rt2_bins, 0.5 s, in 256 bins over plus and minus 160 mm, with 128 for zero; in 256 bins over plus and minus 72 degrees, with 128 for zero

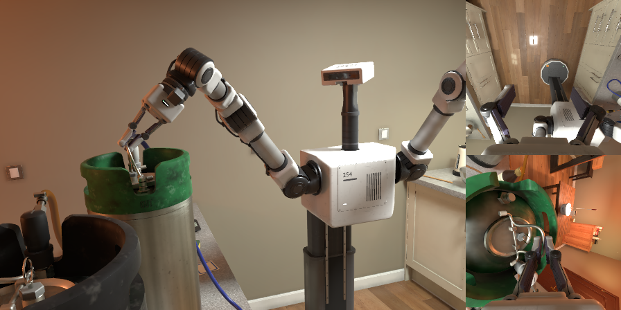R 490 -786 1573, 18 -72 -67, 7 -67 74, 6. L 564 249 1567, 0 0 -100, 0 -100 0, 96. Camera 1265 -758 1680, -95 24 -19, 25 97 -6

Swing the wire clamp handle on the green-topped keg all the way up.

0 128 128 127 128 128 127 191 129 126 128 128 128 128 0
